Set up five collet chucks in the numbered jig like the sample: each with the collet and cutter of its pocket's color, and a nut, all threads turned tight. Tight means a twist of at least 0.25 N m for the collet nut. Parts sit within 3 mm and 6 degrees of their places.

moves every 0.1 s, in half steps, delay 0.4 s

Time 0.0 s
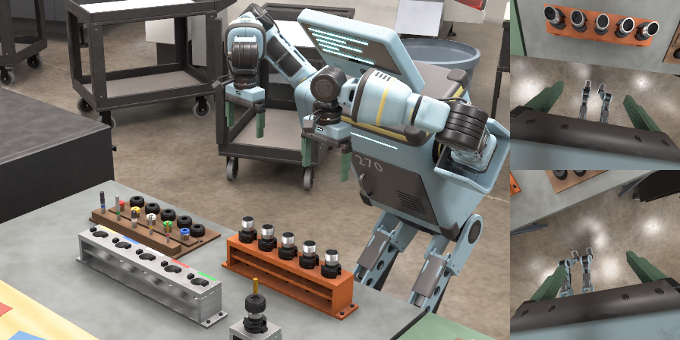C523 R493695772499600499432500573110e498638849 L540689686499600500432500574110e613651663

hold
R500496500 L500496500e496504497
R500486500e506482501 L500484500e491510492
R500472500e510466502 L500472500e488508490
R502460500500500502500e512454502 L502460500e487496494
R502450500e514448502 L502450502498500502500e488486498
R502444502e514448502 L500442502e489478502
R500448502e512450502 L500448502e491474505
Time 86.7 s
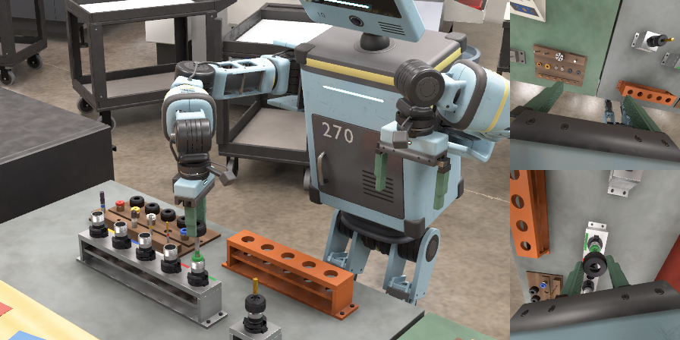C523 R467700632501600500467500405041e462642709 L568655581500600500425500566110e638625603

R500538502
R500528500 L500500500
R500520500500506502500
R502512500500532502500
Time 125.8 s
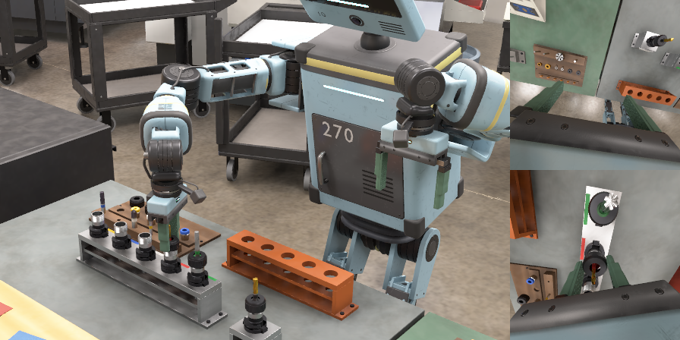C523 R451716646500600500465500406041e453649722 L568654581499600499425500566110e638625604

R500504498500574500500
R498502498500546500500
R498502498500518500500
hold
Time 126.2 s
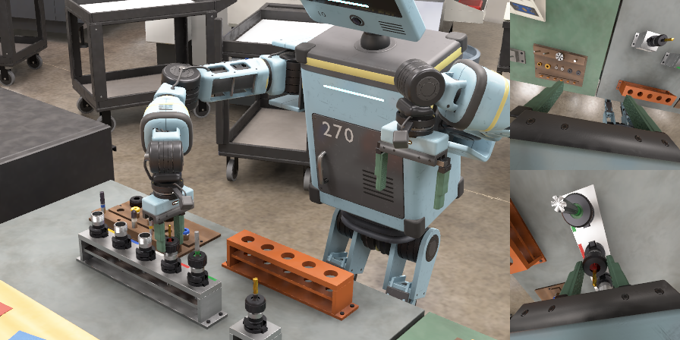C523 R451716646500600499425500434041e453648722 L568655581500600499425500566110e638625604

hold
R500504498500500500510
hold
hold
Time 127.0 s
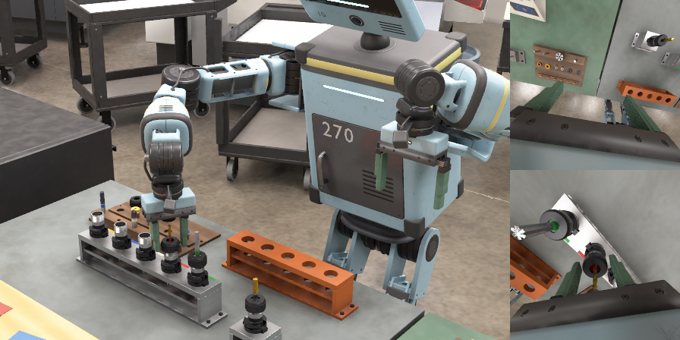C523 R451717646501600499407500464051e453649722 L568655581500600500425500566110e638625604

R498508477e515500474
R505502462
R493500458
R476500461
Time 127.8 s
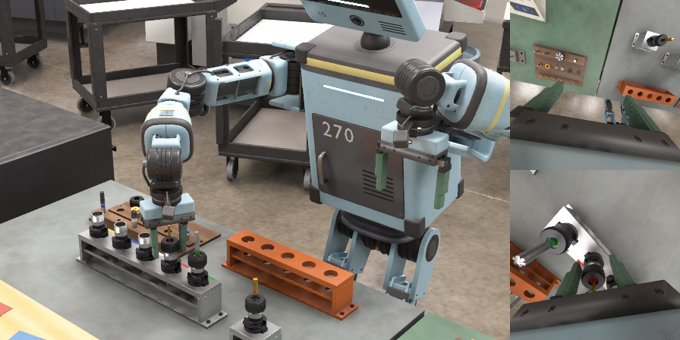C523 R450718640501600500407501464052e457650715 L569655581499600499425500566110e638625604

R469502537
R478504547
R491502551
R506500548e469484549
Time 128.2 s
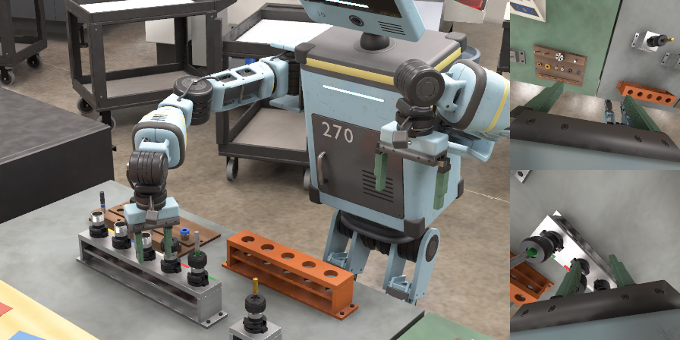C523 R442718636501600499407501464051e461652710 L568655580500600499425500566110e638625604

R526502539e477482541
R542502528
R551502511
R550500495
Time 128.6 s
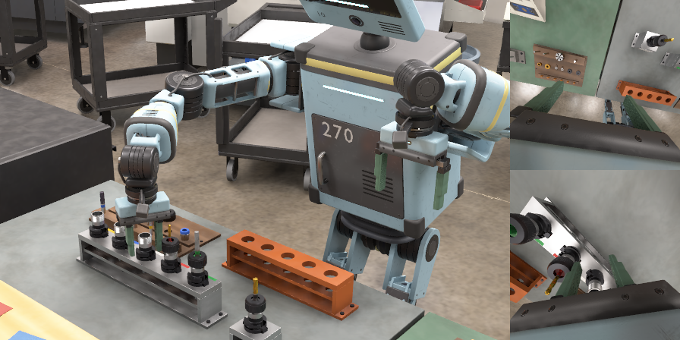C523 R437718644500600499406500465050e455651719 L568655580500600500425500566110e638625604

R543500475
R534500459
R521500451
R511500451
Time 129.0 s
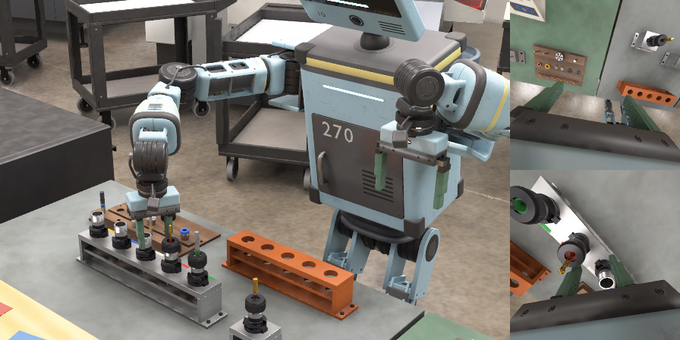C523 R443718651500600500406500465051e451648726 L568655581500600499425500566110e638625604

R493500456
R476500463
R462500473
R456500486
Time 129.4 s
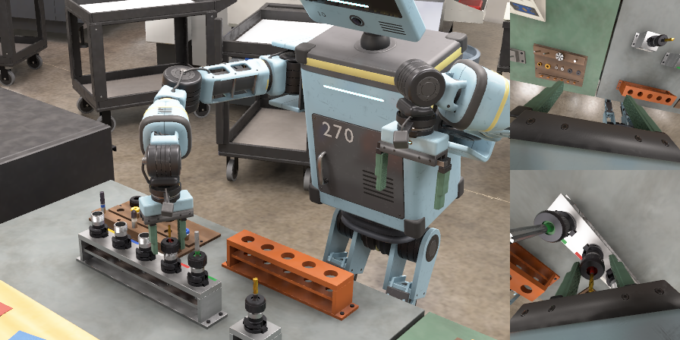C523 R450718644501600500407501464052e454649720 L569655580500600499425500566110e638625604

R459500505
R464502522
R469502537e476490532
R478504547
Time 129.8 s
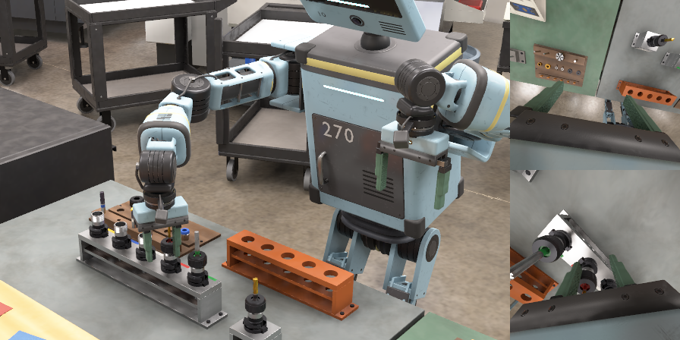C523 R446718636501600500407501464051e460652711 L569655580500600499425500566110e638625604

R493502550
R506502548
R525502541
R542502530
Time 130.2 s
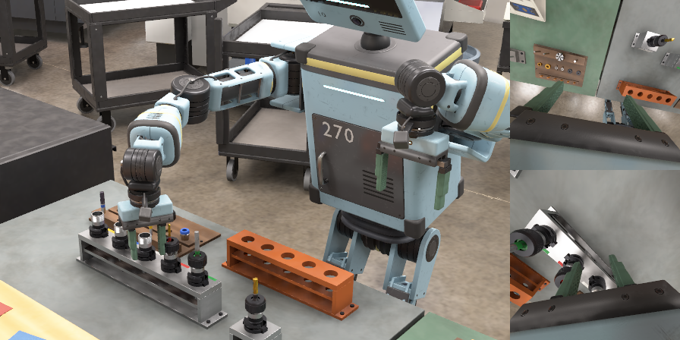C523 R439717639501600499406500465051e459652713 L569655580499600500425500566110e638625604

R551502511
R550500495
R543500475
R534500459
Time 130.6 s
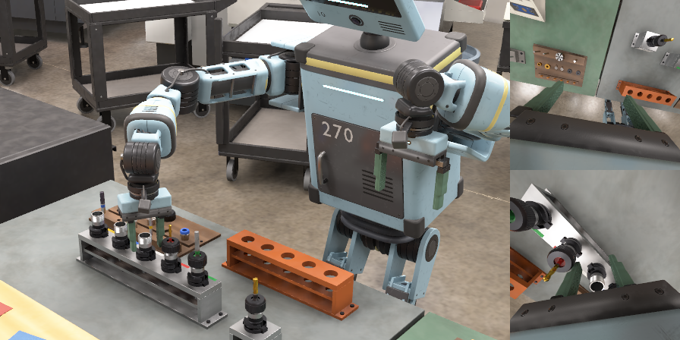C523 R438718649500600499406500465051e452650724 L568655581500600500425500566110e638625604

R520500453e524498455
R510500453
R493500456
R476500461
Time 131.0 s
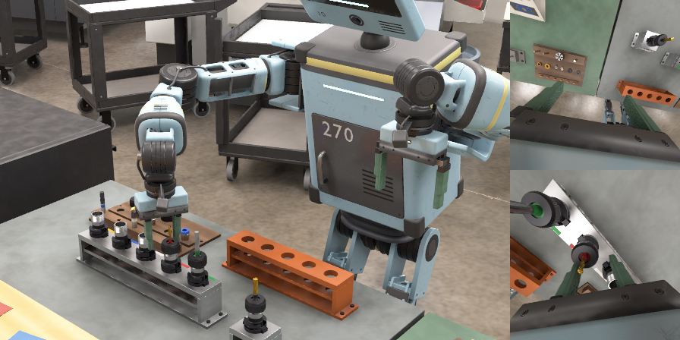C523 R448718649500600500407500464052e452649724 L568655581500600499425500566110e638625604

R462502473
R456502486
R459500505
R466500522
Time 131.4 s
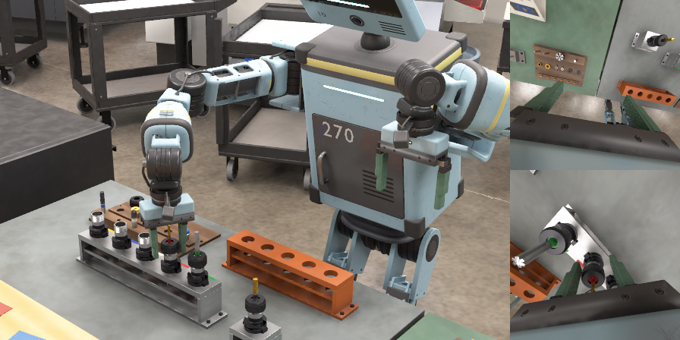C523 R450718639501600500407501464052e457650715 L569655581499600499425500566110e638625604

R471500538
R480502547
R491502549
R506500548e469484547
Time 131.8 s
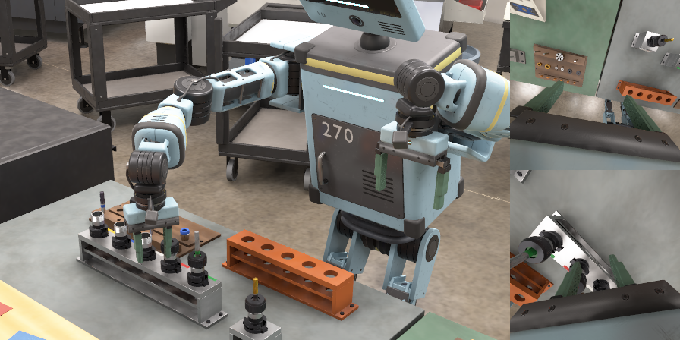C523 R442718636501600499407501464051e461652710 L568655580500600499425500566110e638625604

R525502541
R542502530
R551502513
R550500495
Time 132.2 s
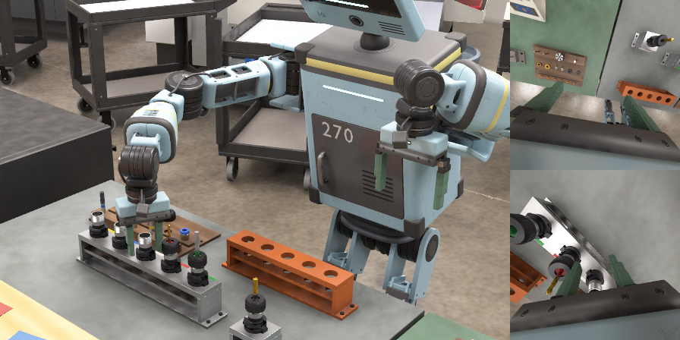C523 R437718644500600499406500465050e455651719 L568655580500600500425500566110e638625604

R543500475
R533500461
R517500471
R506500487
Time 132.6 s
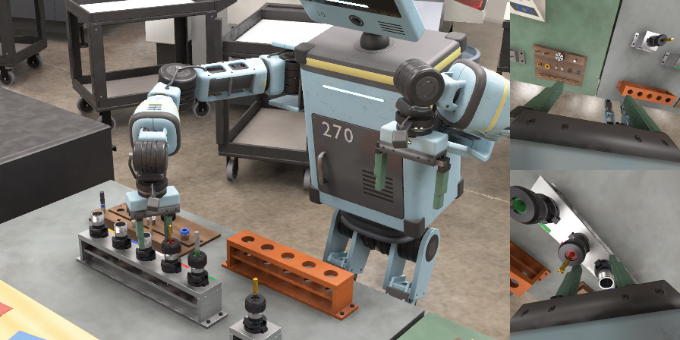C523 R443718651500600499406500465051e451649726 L568655581500600499425500566110e638625604

hold
hold
hold
R503500480
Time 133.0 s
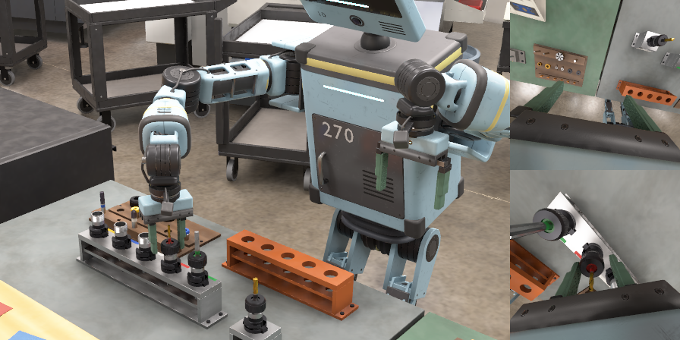C523 R450718646500600500407500464052e453649721 L569655580499600500425500566110e638625604

R507500463
R495500457
R476500461
R462500473
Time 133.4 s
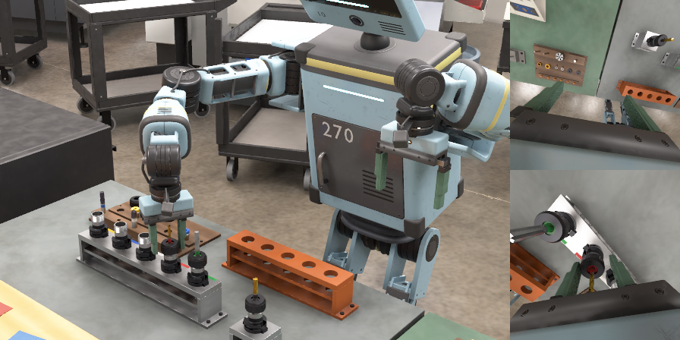C523 R450718645501600499407500464052e453649721 L568655581499600499425500566110e638625604

R456500486
R459502505e505498493
R464502522
R469502537
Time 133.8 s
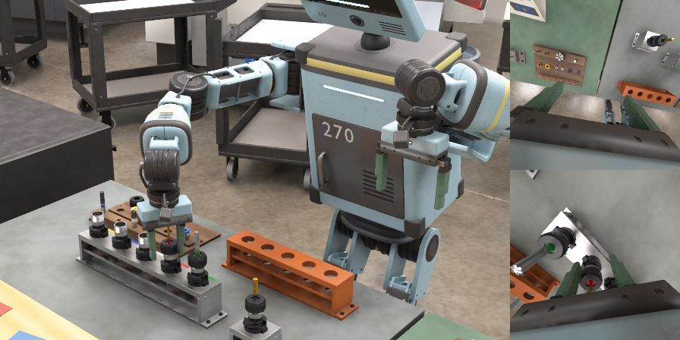C523 R449718638501600500407501464052e459651713 L569655580499600499425500566110e638625604

R478504547
R493502550
R508500548
R526500539
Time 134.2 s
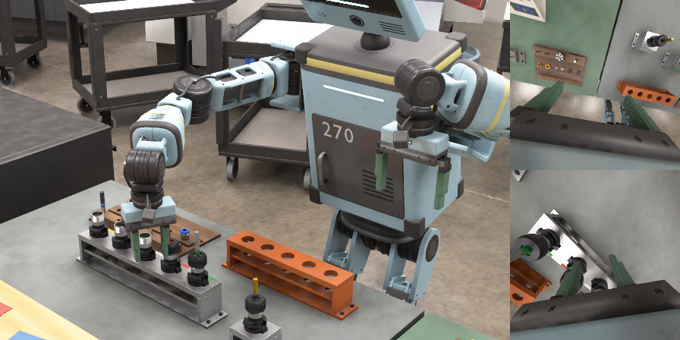C523 R440717637501600499406501465051e460652711 L569655580499600499425500566110e638625604

R542502530
R549502513
R549502496
R545500475
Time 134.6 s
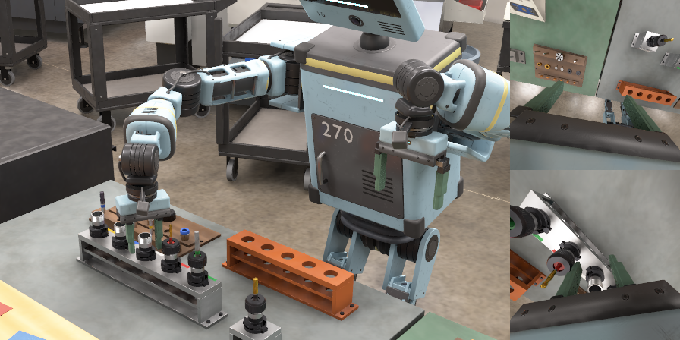C523 R437718647500600499406500465050e453650722 L568655580500600500425500566110e638625604

R542500459e518496465
R531500465
R517500483498502500460 L501502494502500500500
R506500499498502500460
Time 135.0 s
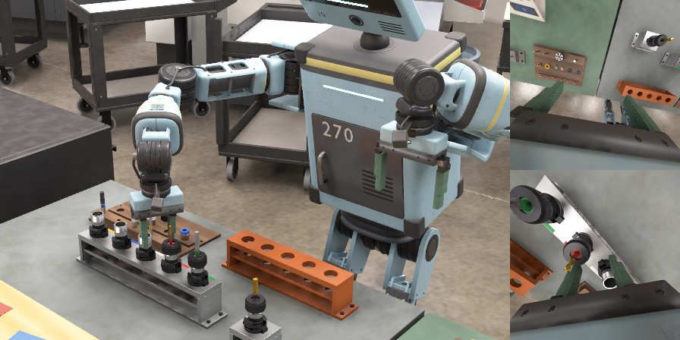C523 R444718651499600500406500465051e451649726 L568654581500600499425500566110e638625604

R501500504498500500460
R499500504500500500490
R500500502500508500490
R500500502502544500490
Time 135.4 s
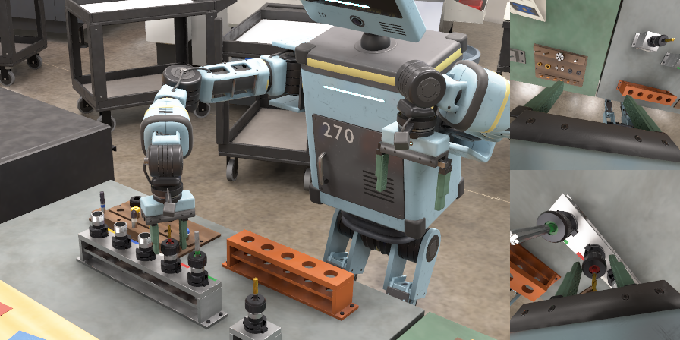C523 R451718645500600500407500464048e453649721 L569655580499600500424500566110e638625603

R500500502502584500500
R502500502500608500500e502492498
R502500502500612500500
R502500500500612498500
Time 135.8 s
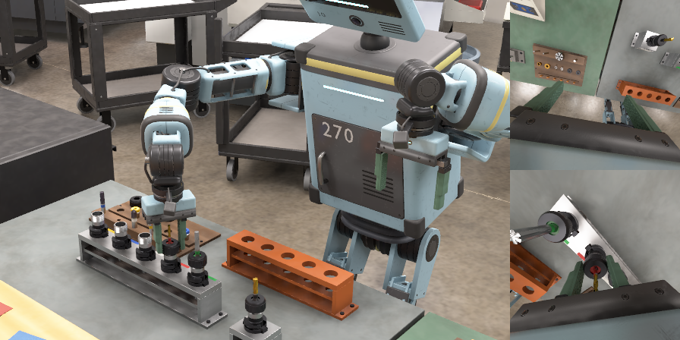C523 R451718646500600499406500466041e453649722 L568655580499600500425499566110e638625603

R502500500500612498500e500494498
R502500500500610500500
R502500500500604502500
R502500498500566502500
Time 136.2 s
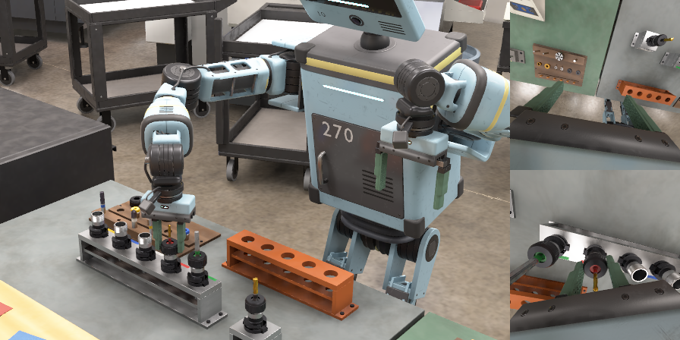C523 R451718646500600499406500533042e454647722 L568654580499600500425500566110e638625604

R502500498500528500500
hold
hold
R500500498500546500500e503490496
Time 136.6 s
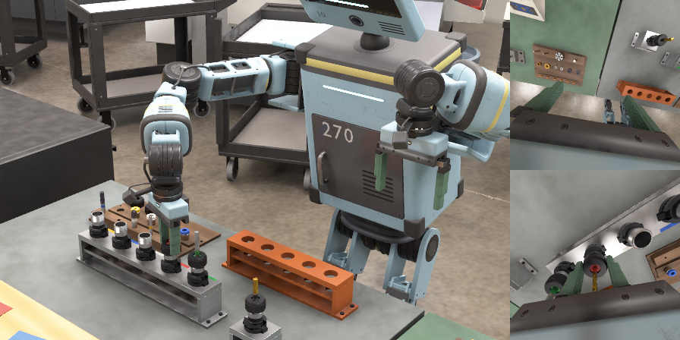C523 R451718646501600500449501586041e453647722 L568655580500600500425500566110e638625603

R500500498500582500513
R500500498500564500500
hold
hold
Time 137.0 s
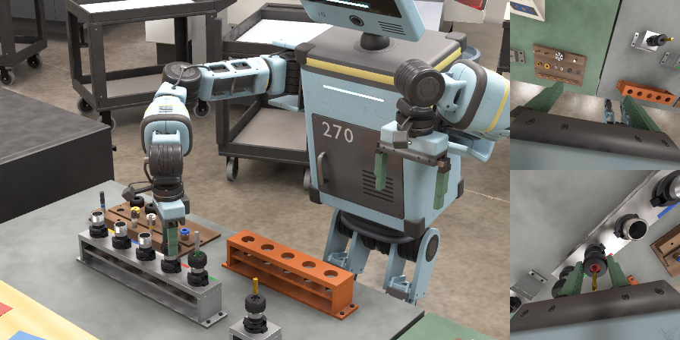C523 R451718646501600500467501594042e453647721 L568655581499600500425500566110e638625603

R498500502
R483498503
R467494502
R461490503
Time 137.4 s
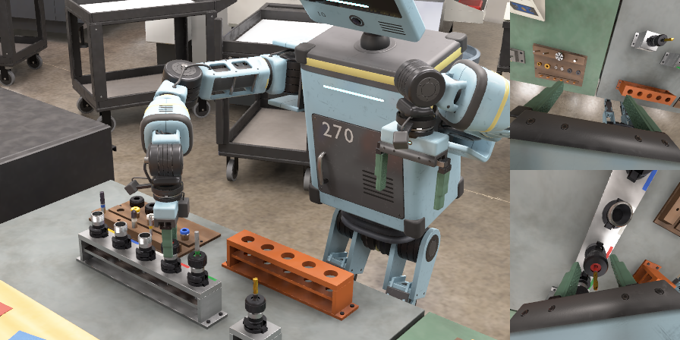C523 R451718646501600499507501600055e454646721 L568655580499600500425499566110e638625603

R464484508500500500485
R461472526500494502500
R457460549500486502500
R462462577500476500500e468470576
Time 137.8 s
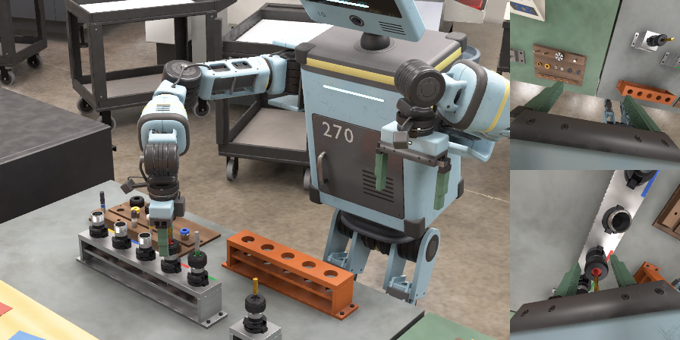C523 R448717646501600500507500600055e454646721 L568655580499600500425499566110e638625603

R473470599500470500500e465474597
R483480609500468500500e469480608
R489482612502466498500
R490484612502466498500
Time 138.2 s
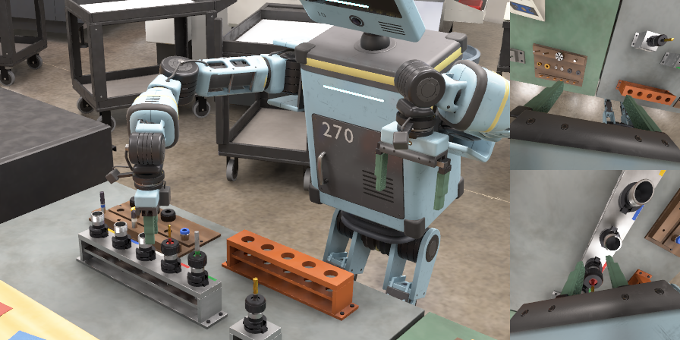C523 R439711652500600499502501600040e451644727 L568655580499600500425499566110e638625603

R489484612500466500500
R489482610500466500500
R490482612502466498500
R491484610502466498500
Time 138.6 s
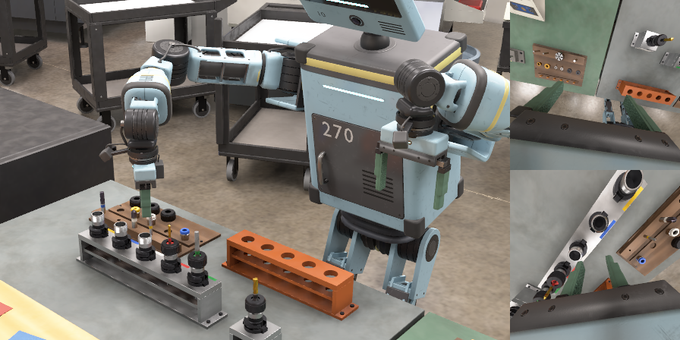C523 R434706674500600499478501598040e444639750 L568655581499600500425499566110e638625604

R489486612502466500500
R489494612502466500500
R489508608502468498500
R489538596500472498500
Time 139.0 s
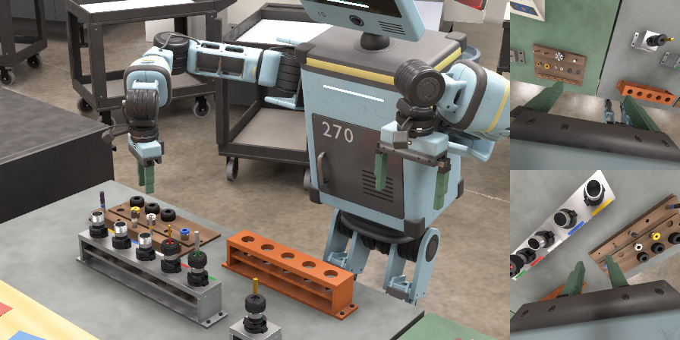C523 R432703698500600499454501589040e443640774 L568655580499600500425499566110e638625603

R492566578500476500500 L500500500
R497592550502484500500
R500604524
R499606508500498500500
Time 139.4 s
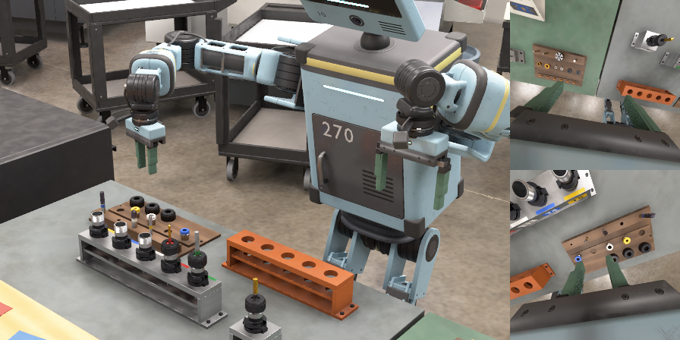C523 R430702722499600499434500575040e449645797 L568655580499600500425499566110e638625603

R500598502e489502482
R500576502e489502480
R500548500
R502524500
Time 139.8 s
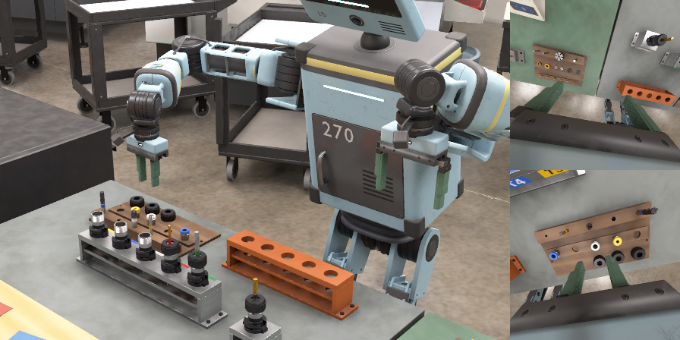C523 R429720734500600500425500566040e453651805 L568655581499600500425499566110e638625604

hold
hold
R500500500
hold
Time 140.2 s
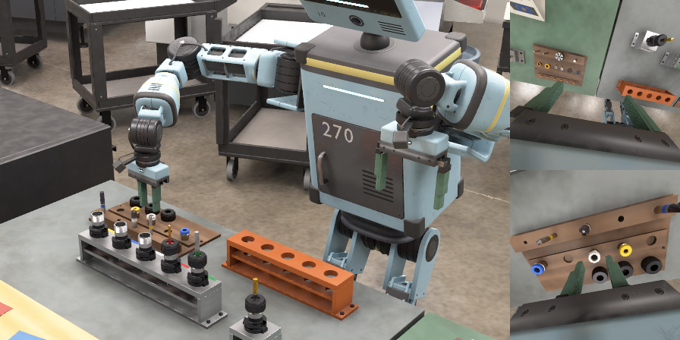C523 R428737734500600500425500566040e451652801 L568654580499600500425500566110e638625604

hold
R500510500
R502520500
R502524500
R500520500
R500512500
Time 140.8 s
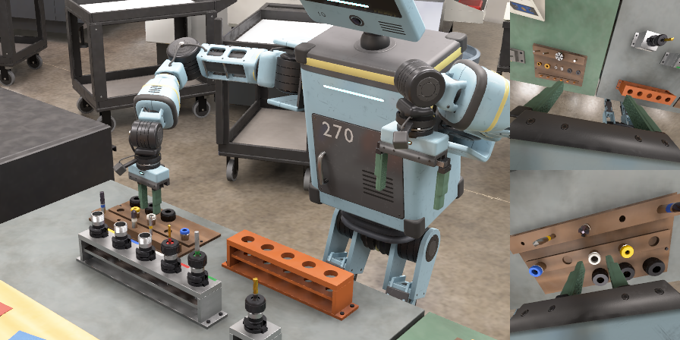C523 R428738734499600499425500566040e451652801 L568655580499600500425500566110e638625604

hold
hold
R500500500500500500461
hold
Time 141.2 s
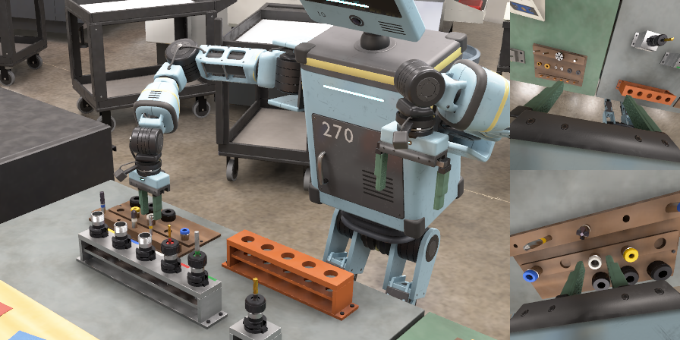C523 R429742734499600500425500566040e450653800 L568655580499600500425500566110e638625604

hold
hold
R500498500
R500484500
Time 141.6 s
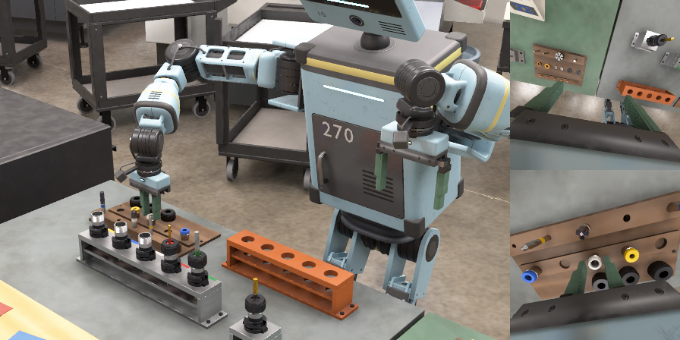C523 R429742734499600500425500566025e450653800 L568655580499600500425500566110e638625604

R498464498
R499438494
R500420488
R503414470
R505418448
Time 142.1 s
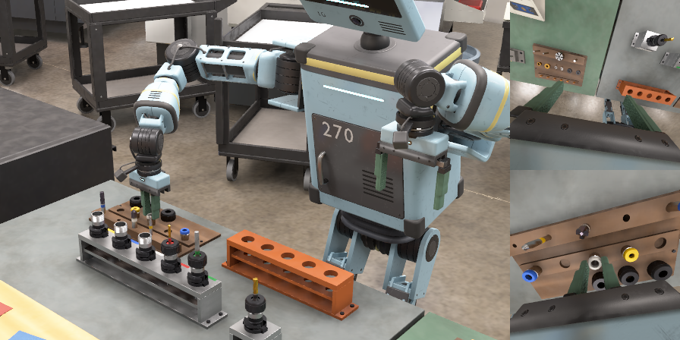C523 R429741734499600500425500566024e450653800 L568655580500600500425500566110e638625603

R505434426e474470441
R505454412
R507466402
R507476400500500498500
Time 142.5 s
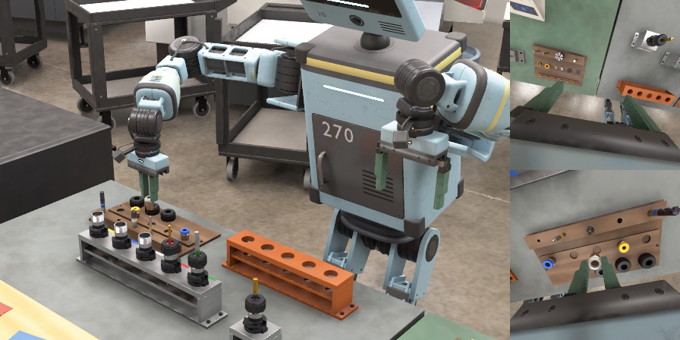C523 R429726731499600499425500566024e451651802 L568655581499600500425500566110e638625604

R507478400
R507478400e487478402
R507476400e493478401
R507476400e499484400
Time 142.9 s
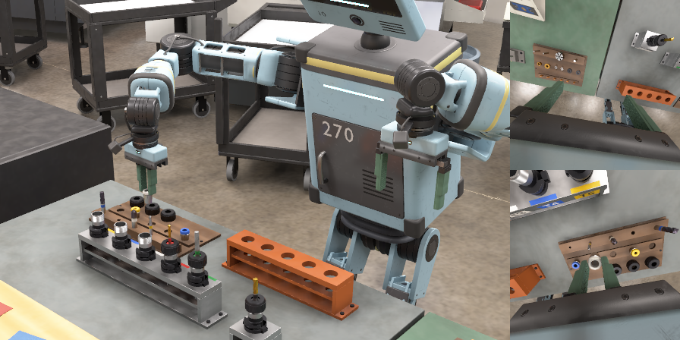C523 R430714713500600500425500566024e446645787 L568655580500600500425500566110e638625604

R508476398e507486404
R507478400500500500500
R506484406
R507490414
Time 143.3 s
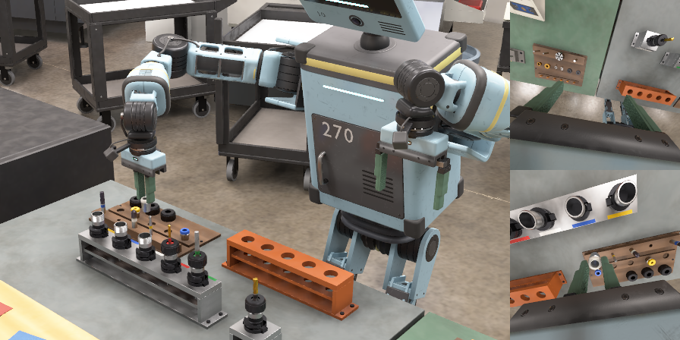C523 R432709691501600500425500566024e443640766 L568655580500600500425500566110e638626603

R505498438
R503504462
R501506482
hold
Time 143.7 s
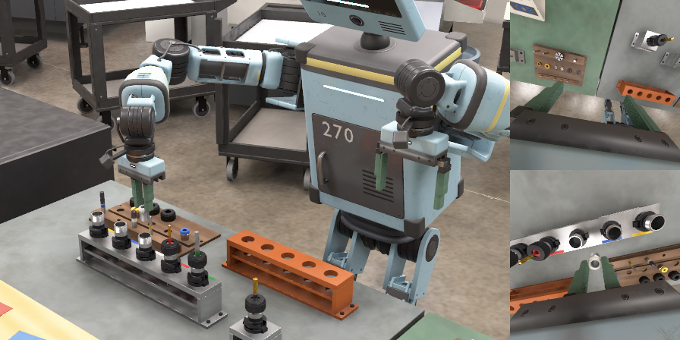C523 R434705670501600500425501566024e445639745 L568655580500600500425500566110e638625604

hold
hold
hold
R500512500
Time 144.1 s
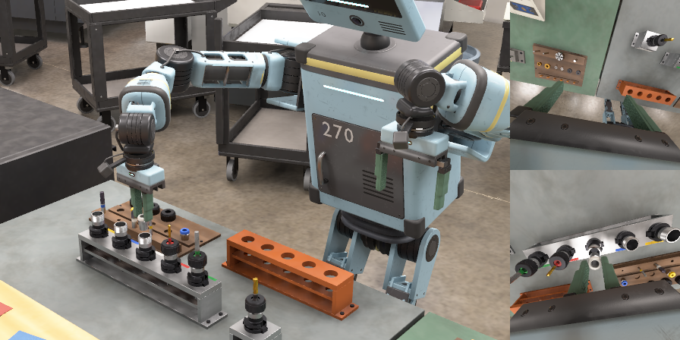C523 R435705660501600500425501566024e448640735 L568655580500600500425500566110e638625604

R502526500500498500500
R502538500
R500540500
R500534500
R500524500e501504496
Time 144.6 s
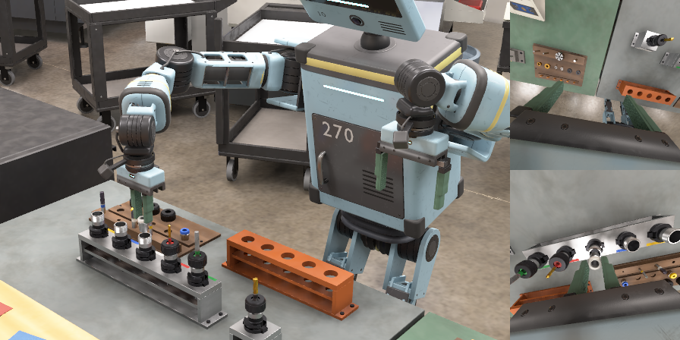C523 R435707660501600500425501566024e448640735 L568655580499600500425499566110e638625604

R500512500
hold
hold
R500502500500500500512
